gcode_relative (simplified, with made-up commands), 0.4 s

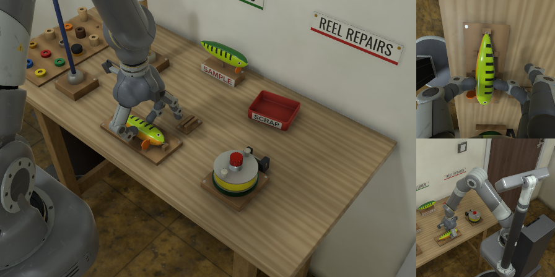R 485 173 38, 1 3 -100, 100 -4 1, 32, tips 0 -30 158, 30 91 178, 0 25 160, -30 91 178. Camera -52 -466 830, 54 44 -71, 63 -78 -1

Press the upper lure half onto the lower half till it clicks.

G91 G1 X0.2 Y0.0 Z0.8 A-0.3 B0.9 C0.1 S17.4
M100 (thumb) 0.0 -1.9 1.4
M100 (index) 0.0 1.0 -0.6
M100 (middle) 0.0 3.0 2.3
M100 (ring) 0.0 1.0 -0.5
